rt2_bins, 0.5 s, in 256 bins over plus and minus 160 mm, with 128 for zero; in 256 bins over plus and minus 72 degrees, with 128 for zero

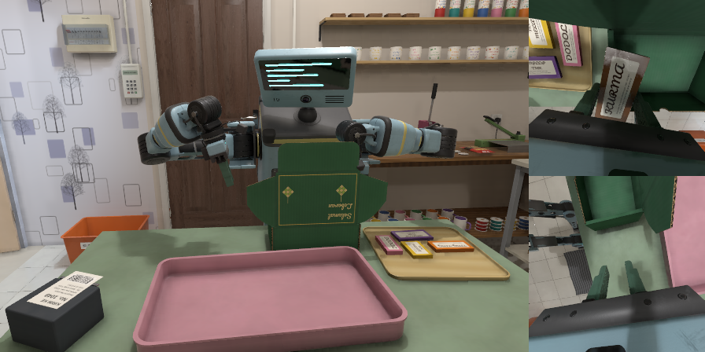R 445 -287 204, 0 28 -96, 100 0 0, 30. L 443 63 124, 0 -1 -100, -23 -97 1, 58. Base. Camera 1382 -257 472, -96 7 -27, 8 100 -1

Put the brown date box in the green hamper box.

0 128 128 128 128 128 128 186 132 59 94 128 129 150 132 128 128 128
